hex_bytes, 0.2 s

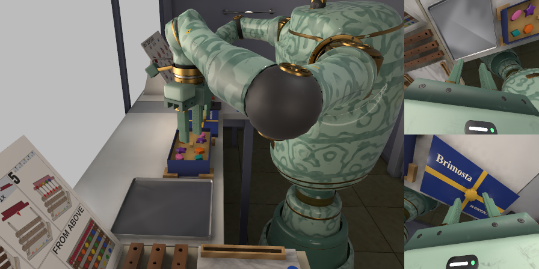R -6 450 1147, -1 100 0, -67 0 74, 48. L -29 300 632, -1 100 1, 57 0 82, 36. Base. Camera 1367, -1 43 90, 100 1 0

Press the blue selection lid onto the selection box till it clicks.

80080080080080080090D79978A7D27FE80A7A5AC1800800800
